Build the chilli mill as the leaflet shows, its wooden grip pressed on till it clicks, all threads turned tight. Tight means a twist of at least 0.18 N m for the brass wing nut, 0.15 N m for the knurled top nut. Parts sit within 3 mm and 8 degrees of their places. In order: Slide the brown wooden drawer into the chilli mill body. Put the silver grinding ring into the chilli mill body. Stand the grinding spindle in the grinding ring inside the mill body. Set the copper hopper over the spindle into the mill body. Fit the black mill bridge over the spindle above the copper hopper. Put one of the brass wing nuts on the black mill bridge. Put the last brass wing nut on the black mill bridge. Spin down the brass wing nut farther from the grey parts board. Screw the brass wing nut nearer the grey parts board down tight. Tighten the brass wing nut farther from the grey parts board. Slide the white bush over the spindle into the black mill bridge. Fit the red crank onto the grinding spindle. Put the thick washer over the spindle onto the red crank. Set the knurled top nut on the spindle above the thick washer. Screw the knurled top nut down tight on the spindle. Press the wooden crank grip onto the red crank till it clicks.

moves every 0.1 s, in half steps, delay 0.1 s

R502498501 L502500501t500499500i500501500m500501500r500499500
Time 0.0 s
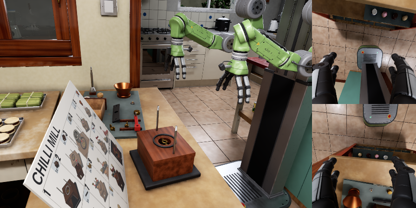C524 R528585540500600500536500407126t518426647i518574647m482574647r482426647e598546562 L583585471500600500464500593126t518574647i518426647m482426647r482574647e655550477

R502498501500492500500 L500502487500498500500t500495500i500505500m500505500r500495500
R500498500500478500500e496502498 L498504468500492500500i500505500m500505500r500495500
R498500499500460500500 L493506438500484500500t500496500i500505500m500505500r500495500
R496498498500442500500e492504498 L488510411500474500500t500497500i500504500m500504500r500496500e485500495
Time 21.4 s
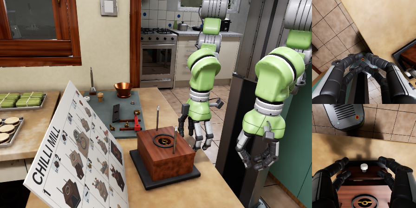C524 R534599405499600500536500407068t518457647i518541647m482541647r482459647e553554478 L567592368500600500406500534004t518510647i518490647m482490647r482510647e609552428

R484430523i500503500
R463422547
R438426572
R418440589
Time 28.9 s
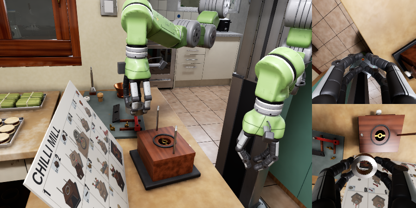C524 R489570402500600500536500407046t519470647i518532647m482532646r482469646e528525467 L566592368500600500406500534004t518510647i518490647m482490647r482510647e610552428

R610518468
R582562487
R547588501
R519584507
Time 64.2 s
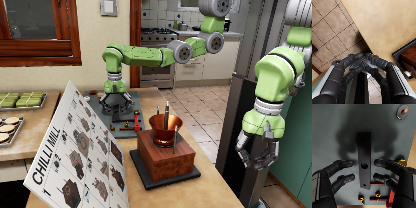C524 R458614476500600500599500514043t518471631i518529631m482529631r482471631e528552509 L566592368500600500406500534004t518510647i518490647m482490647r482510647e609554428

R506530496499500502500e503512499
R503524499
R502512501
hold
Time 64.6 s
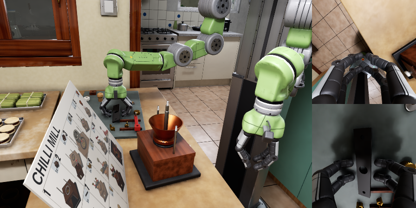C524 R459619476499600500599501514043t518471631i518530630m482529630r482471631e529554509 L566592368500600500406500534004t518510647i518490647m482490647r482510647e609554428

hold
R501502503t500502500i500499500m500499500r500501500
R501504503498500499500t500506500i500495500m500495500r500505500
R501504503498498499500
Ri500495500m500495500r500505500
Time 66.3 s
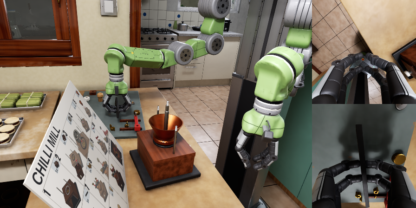C524 R463609469500600500599500515005t518487629i518507626m482509627r482489628e530551507 L566592369500600500406500534004t518510647i518490647m482490647r482510647e609554428

R553422410500492500500t500506497r500511494
R554424409500492500500m500492496
R554424409500492500500i500494497r500511493
R554424409500492500500
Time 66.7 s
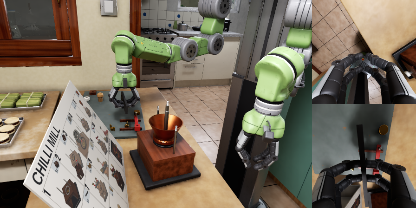C524 R472596453499600500598501520004t518487629i518507626m482509627r482489629e532546501 L566592368500600500406500533004t518510647i518490647m482490647r482510647e609554428

R554424409500492500500
R554424409498492499500
R556424410499490497500
R556424410501490498500
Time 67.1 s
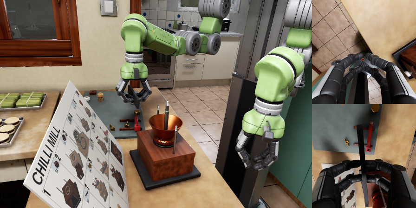C524 R483581433499600500597501526004t518487629i518507626m482509627r482489629e533537491 L566592368500600500406500534004t518510647i518490647m482490647r482510647e609554428

R554424409500492500500e503436439 Le499502497
R554426409497492501500e506436438 Le499504497
R555428411498492499500
R555444411498492499500
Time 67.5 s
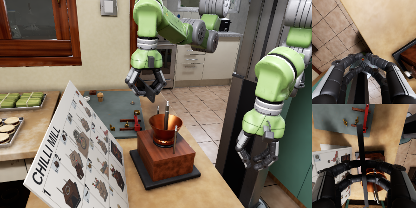C524 R494566414500600500595500532004t518487629i518507626m482509627r482489629e534525479 L566592368500600500406500534004t518510647i518490647m482490647r482510647e609554428

R551462416
R538486436497496501500
R523502462
R511508487
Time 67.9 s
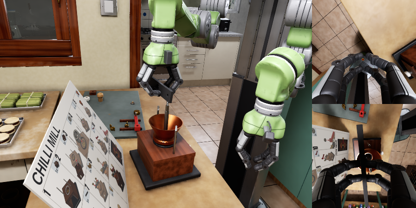C524 R504561397500600500594500535004t518487629i518507626m482509627r482489629e536516465 L567592368500600500406500534004t518510647i518490647m482490647r482510647e609554428

hold
R500498504
Rr500512492
hold
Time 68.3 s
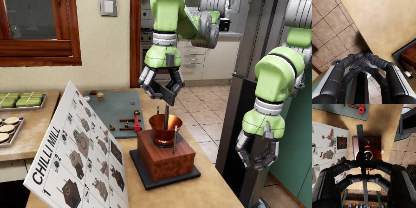C524 R504561397500600500594500535004t518487629i518507626m482509627r482489629e537517465 L566592368500600500406500534004t518510647i518490647m482490647r482510647e609554428

hold
hold
hold
R499498506
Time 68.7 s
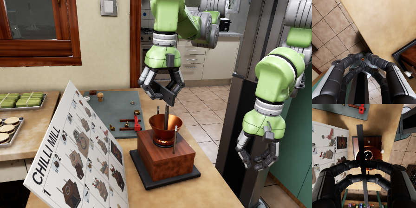C524 R504561396500600500594500535004t518487629i518507626m482509627r482489629e537517465 L567592368500600500406500533004t518510647i518490647m482490647r482510647e609554428

hold
hold
R502496505
hold
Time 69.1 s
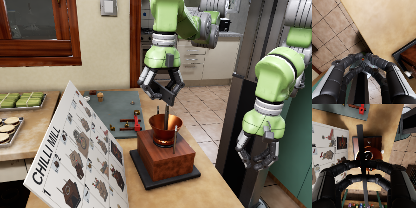C524 R504562397500600500594500535004t518487629i518507626m482509627r482489629e537517465 L566592368500600500406500534004t518510647i518490647m482490647r482510647e609554428

R497492510
R489484521499500502500
R473496545500500504500
R455524573499498506500
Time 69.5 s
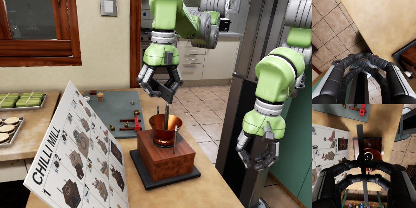C524 R503560399499600499593501536004t518487629i518507626m482509627r482489629e536517466 L566592368500600500406500533004t518510647i518490647m482490647r482510647e609554428

R439550595498500508500
R432558605496500507500
R431560608496500507500
R431562608497500510500
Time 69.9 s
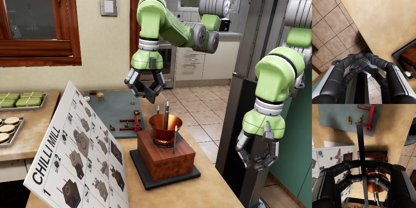C524 R488572421493600497593508536004t518487629i518507626m482509627r482489629e535531483 L566592368500600500406500534004t518510647i518490647m482490647r482510647e609554428

R434562606499500511500
R434562606499500511500
R432562605498500508500i500494498m500492497r500512491e500546563
R432562605498500508500e500540558
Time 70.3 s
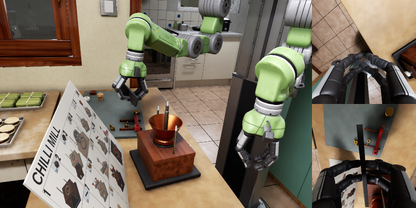C524 R474585442487599495592514536004t518487629i518507626m482509627r482489629e536543498 L566592368500600500406500533004t518510647i518490647m482490647r482510647e609554428

R432560605497500510500e502538555
R432560605497500510500
R432560605497500510500
R434562606497500510500
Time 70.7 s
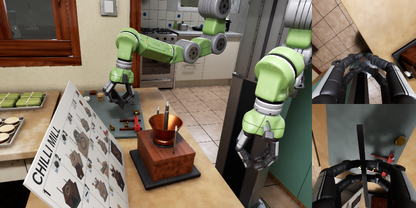C524 R459598463481598492591521535004t518487629i518507627m482509628r482490629e536551508 L566592368500600500406500533004t518510647i518490647m482490647r482510647e609555428

R436562602497500510500
R439560595497502510500
R454556571498502508500
R477552538
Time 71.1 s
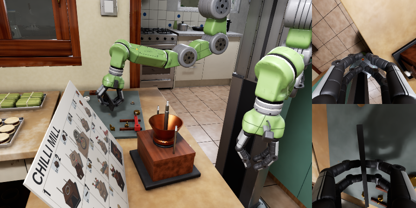C524 R447611482476597491590526534004t518487629i518507627m482509628r482490629e535557515 L566592369500600500406500533004t518510647i518490647m482490647r482510647e609555428

R495538511
hold
R504500497
hold
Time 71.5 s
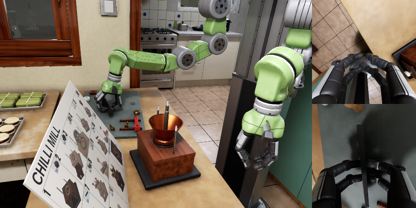C524 R446617484475596491590527534004t518487629i518507627m482509628r482490629e534559516 L566592368500600500406500533004t518510647i518490647m482490647r482510647e609555428

hold
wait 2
R501496498
hold
hold
